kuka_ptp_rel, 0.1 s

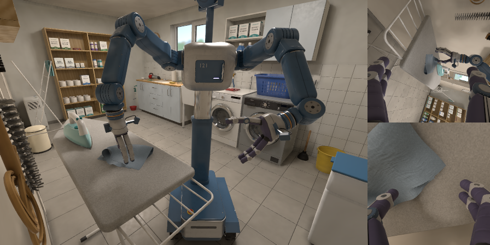R joints 122 25 82 -16 -42 -44, 565 -377 957, -5 6 -100, 82 57 -1, 105, tips 0 -61 145, 12 60 147, -12 61 147. L joints 109 3 68 74 -71 43, 651 37 1052, 5 -91 -40, 1 -40 91, 126, tips 0 76 146, 12 -74 147, -12 -74 147. Torso joints 838. Camera 1152 -136 1296, -94 -1 -34, -1 100 0

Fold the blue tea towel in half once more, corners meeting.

R: PTP_REL {A1 0.01, A2 0.02, A3 0.04, A4 -0.03, A5 0.16, A6 -0.19}
R: GRIP(105.2)
L: PTP_REL {A1 -0.05, A2 -0.01, A3 -0.10, A4 -0.01, A5 -0.01, A6 0.06}
